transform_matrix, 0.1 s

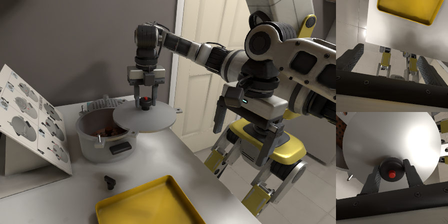R 384 -198 213, 0 0 -100, -98 20 0, 45. L 320 130 254, 0 0 -100, 0 -100 0, 110. Base. Camera 638 317 501, -49 -72 -49, -85 52 7
right matrix: -0.204 -0.979 0.001 0.384 -0.979 0.204 0.000 -0.198 0.000 -0.001 -1.000 0.213; gripper: 0.045
left matrix: 1.000 0.000 0.001 0.320 0.000 -1.000 0.000 0.130 0.001 0.000 -1.000 0.254; gripper: 0.110
base: 0.000 0.000 0.000

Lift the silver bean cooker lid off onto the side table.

right matrix: -0.288 -0.958 0.001 0.349 -0.958 0.288 0.000 -0.166 0.000 -0.001 -1.000 0.208; gripper: 0.035
left matrix: 1.000 0.000 0.002 0.320 0.000 -1.000 0.000 0.130 0.002 0.000 -1.000 0.254
